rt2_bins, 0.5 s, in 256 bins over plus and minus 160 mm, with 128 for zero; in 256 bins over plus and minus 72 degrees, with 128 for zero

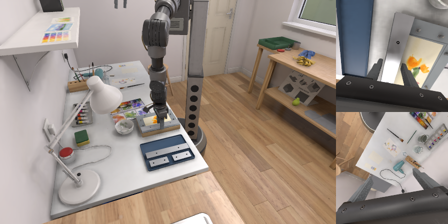R 451 -108 567, 15 6 -99, 24 97 10, 110. L 88 579 53, 0 0 -100, 42 -91 0, 50. Base. Camera -41 1458 769, 8 -81 -58, -100 -9 0

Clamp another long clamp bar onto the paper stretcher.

0 128 128 128 128 128 128 0 124 139 159 128 128 128 139 128 128 128
